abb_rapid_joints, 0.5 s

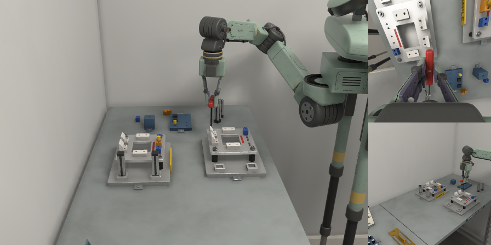R joints 63 117 -63 112 -53 102 152, 594 23 166, 0 0 -100, 100 -5 0, 14. Torso joints 569. Base. Camera 527 1350 669, 11 -91 -40, -99 -12 -1
MoveAbsJ [63.2,117.4,-62.6,112.3,-53.5,101.6,152.4], vmax, fine, tool0;
g_MoveTo 14.4;
Set_torso [569.2];
Set_base [0.0,0.0,0.0];

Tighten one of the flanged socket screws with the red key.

MoveAbsJ [62.3,116.7,-61.4,111.6,-54.0,103.4,146.5], vmax, fine, tool0;
g_MoveTo 0.1;
Set_base [0.0,0.2,0.0];
